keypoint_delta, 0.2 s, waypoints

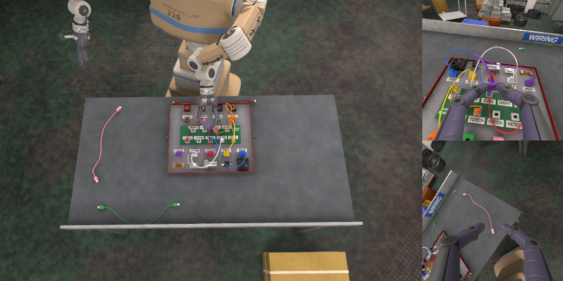R -562 1153 768, -18 81 -57, -53 41 74, 27, tips 0 -22 146, 0 22 146. L -16 1286 532, 5 63 -78, -99 -9 -14, 8, tips 0 13 146, 0 -12 146. Base. Camera 1437, 0 94 34, 100 0 0

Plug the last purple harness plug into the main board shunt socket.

R500500500501500500501500500i500499500 L476547498497480486482476479t500477487i500532481 B500500500
